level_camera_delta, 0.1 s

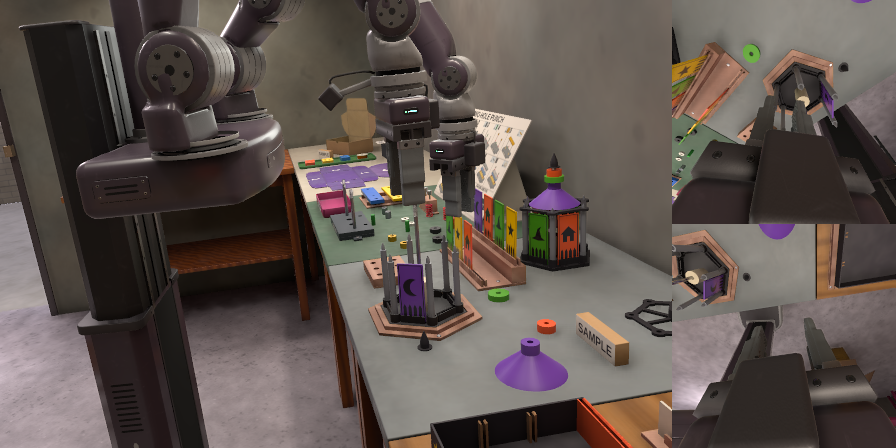R 75 179 759, 0 100 0, 15 0 -99, 52. L 189 276 998, -1 100 0, -74 0 -68, 26. Base. Camera 475, -3 27 96, 99 11 0

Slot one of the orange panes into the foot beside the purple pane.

R499500500 L513507547499518499500 B500500500
